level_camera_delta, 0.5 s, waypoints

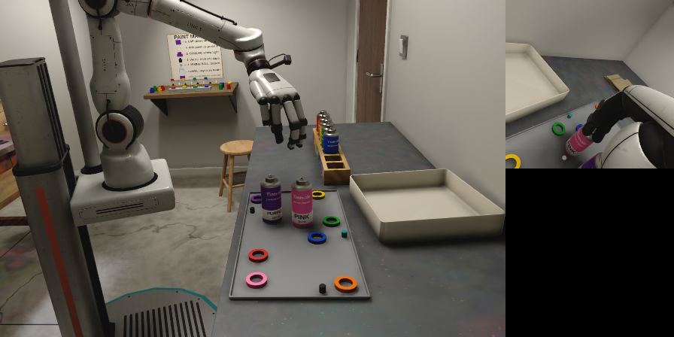R 73 320 1042, 6 99 -10, 41 -12 -90, 66, tips 21 23 176, 33 109 178, 9 110 178, -14 57 93, -30 56 84. Base. Camera 517, -2 36 93, 100 6 0

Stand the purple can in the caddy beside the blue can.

R446530404498515501500t500499500m500500500r500500500l500500500 B500500500
